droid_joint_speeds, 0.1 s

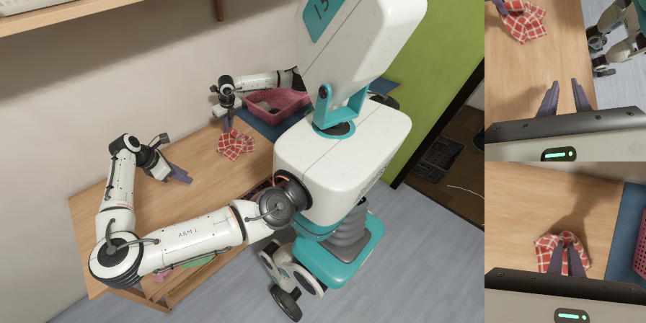R joints 90 7 -88 65 -100 87 62, 587 -23 85, 19 -2 -98, -8 -100 0, 11. L joints 119 73 -113 101 123 -82 -68, 420 299 154, -3 -44 -90, -100 6 0, 30. Torso joints 301. Base. Camera -118 419 773, 54 -38 -75, -66 -75 -9

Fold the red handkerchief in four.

[-0.12, -0.16, -0.09, -0.35, -0.12, -0.19, -0.15, 0.96, 0.00, 0.00, 0.00, 0.00, 0.00, 0.00, 0.00, 0.77, 0.000, 0.000, 0.000, 0.00]
